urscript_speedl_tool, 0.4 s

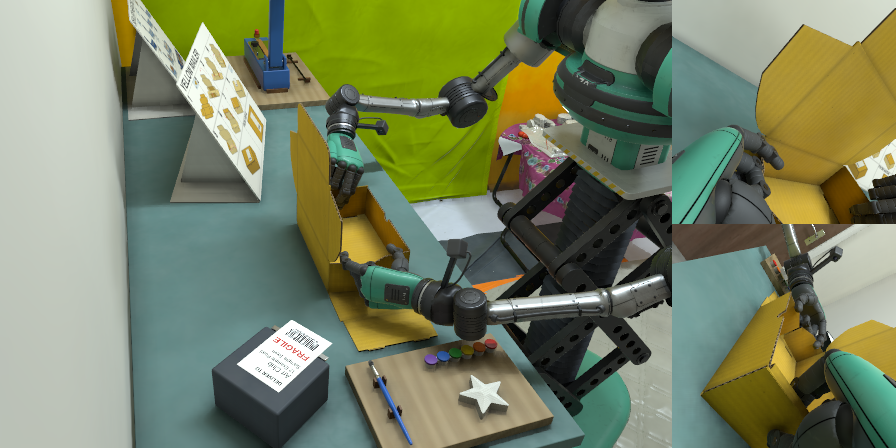R 32 644 1032, -27 89 -37, 35 -26 -90, 3, tips 13 33 123, 20 51 125, 6 51 125, -10 42 58, -21 41 52. L 83 622 829, -22 17 96, 97 0 22, 46, tips 20 -5 124, 15 -88 124, 7 -44 74, -10 -41 66, -21 -39 59. Base. Camera 689, 2 56 83, 100 -4 0

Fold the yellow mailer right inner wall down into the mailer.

speedl(in_tool([0.002, 0.002, 0.002, 0.21, 0.00, 0.00]), a=5) # right
rq_move(255) # right
set_thumb([0.001, 0.011, -0.007]) # right
set_index([-0.003, -0.004, -0.003]) # right
set_middle([-0.002, -0.002, -0.003]) # right
set_ring([0.001, 0.002, -0.004]) # right
set_little([-0.001, 0.003, -0.002]) # right
speedl(in_tool([0.000, 0.000, 0.000, 0.00, 0.00, 0.00]), a=5) # left
rq_move(124) # left
set_thumb([0.008, 0.005, 0.001]) # left
set_index([0.000, 0.000, 0.000]) # left
set_middle([-0.003, 0.002, 0.001]) # left
set_ring([0.000, 0.000, 0.000]) # left
set_little([0.000, 0.000, 0.000]) # left
set_base([0.000, 0.000, 0.000])
